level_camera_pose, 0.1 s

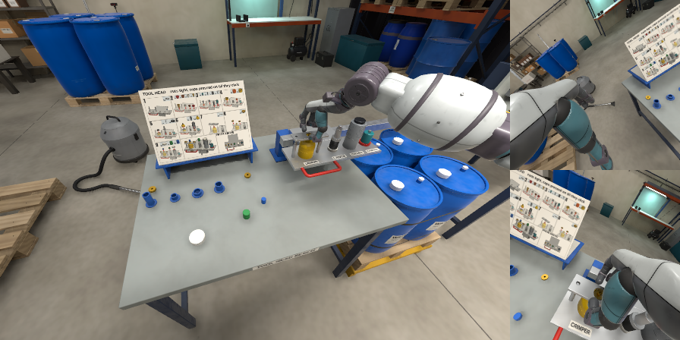R 195 395 593, -16 99 -5, -28 1 96, 20, tips 25 30 134, 26 85 136, 9 56 79. L -648 213 267, 0 100 1, 25 1 -97, 119, tips 21 14 152, 30 -130 154, 6 -130 154. Base. Head -14 44. Camera 647, 0 69 72, 100 0 0
R549599398484599495472501596020t500500500i500500500m500500500 L338553317500600501525501403119t500500500i500500500m500500500 B500500500 E500500

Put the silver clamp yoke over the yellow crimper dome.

R549599398484599495472500596006t501519492i503483492m500500501
